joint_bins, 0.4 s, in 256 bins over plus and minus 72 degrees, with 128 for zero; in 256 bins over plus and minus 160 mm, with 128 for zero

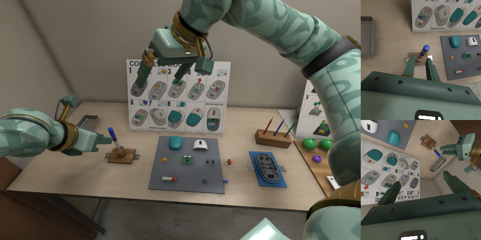R joints 105 53 -66 119 -124 104 25, 499 -178 1124, 44 29 -85, -21 95 21, 110. L joints 112 28 -115 104 82 -40 -132, 555 12 940, 39 -49 -78, -78 -63 1, 26. Torso joints 276. Base. Head -30 43. Camera 163 -41 1316, 63 -36 -68, -50 -87 0

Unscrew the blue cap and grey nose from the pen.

128 128 128 128 128 128 128 255 122 122 128 120 123 130 129 60 128 128 128 128 128 128
